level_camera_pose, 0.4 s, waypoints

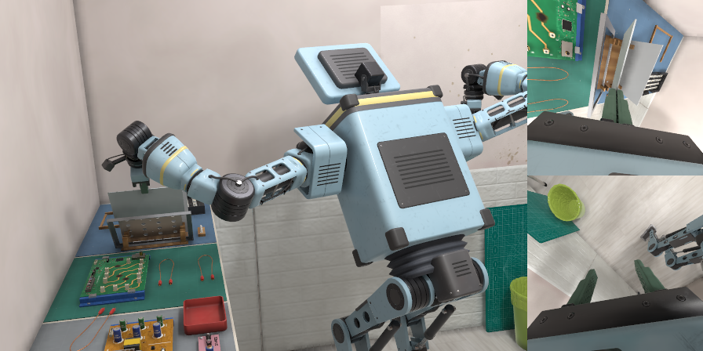R 740 384 2029, 0 100 0, -33 0 -94, 67. L -372 413 1591, -8 82 57, -12 -57 81, 1. Base. Camera 1411, -1 24 97, 100 6 0
R685596757500600500467500406067 L407603648492582557488443581001 B500500500

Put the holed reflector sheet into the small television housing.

L406615656492582557488443581000
